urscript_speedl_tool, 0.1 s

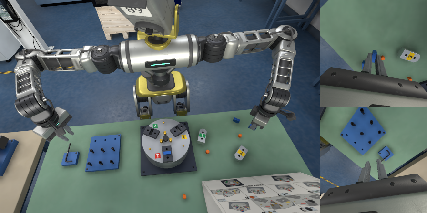R -406 576 287, 0 100 0, -44 0 -90, 20. L 395 685 366, 0 100 0, -62 0 -78, 11. Base. Camera 757, -5 81 58, 100 6 0

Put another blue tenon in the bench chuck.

speedl(in_tool([0.000, 0.000, 0.000, 0.00, 0.00, 0.00]), a=5) # right
rq_move(209) # right
speedl(in_tool([-0.107, 0.214, -0.085, 0.01, 0.02, 0.20]), a=5) # left
rq_move(255) # left
set_base([0.000, 0.000, 0.00])
